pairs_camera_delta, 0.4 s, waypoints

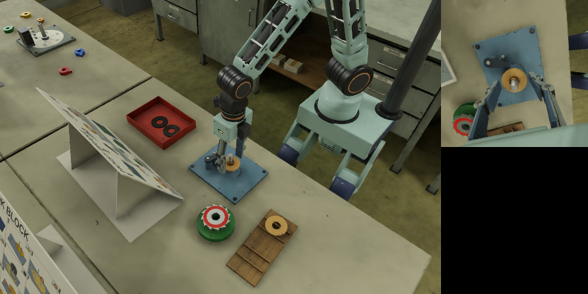R 31 36 1004, -1 67 74, 68 -54 50, 68. Base. Camera 835, 0 -67 -74

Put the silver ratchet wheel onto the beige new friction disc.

position x=-2 y=-24 z=-46 rotation rx=-0.1 ry=-0.2 rz=-0.1 | base forward=+0 left=+0 turn_left=+0.0
